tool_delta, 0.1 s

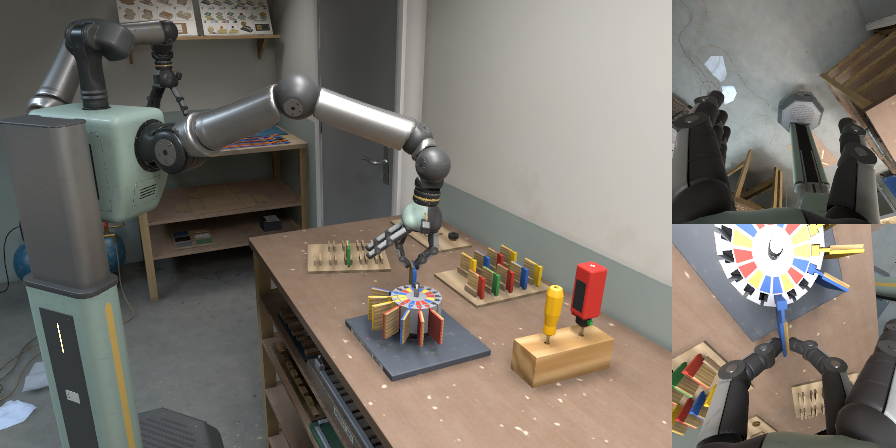R 175 527 1156, -15 99 -1, -99 -15 1, 3, tips 0 -10 145, 23 104 128, 0 11 146, -23 104 128. L -612 303 2003, 0 100 0, 92 0 -40, 126, tips 0 76 145, 23 -74 147, 0 -74 147, -23 -74 147. Base. Camera 678, 0 35 94, 100 1 0

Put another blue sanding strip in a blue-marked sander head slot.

R500496522500500500497t500513494i500500500m500486494r500500500 L500500500 B500500500
